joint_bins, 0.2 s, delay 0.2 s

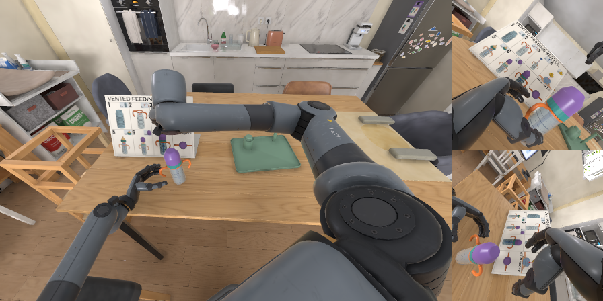R joints 65 56 -56 117 44 -82 32, 612 -108 278, 22 -36 -90, 85 53 0, 75, tips 17 1 123, 28 92 125, 6 93 125, -13 40 67. L joints 17 27 -30 91 101 -21 15, 603 -6 79, 2 -99 -13, -100 -2 0, 74, tips 17 -1 124, 28 -92 125, 6 -92 125, -17 -92 121. Torso joints 791. Head -30 45. Camera 121 -41 619, 62 -35 -70, -50 -87 0

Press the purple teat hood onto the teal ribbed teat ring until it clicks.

128 128 128 128 128 128 128 200 128 128 128 128 128 128 128 128 128 128 128 128 127 130 131 129 130 125 127 198 128 128 128 128 128 128 128 128 128 128 128 128 128 128 128
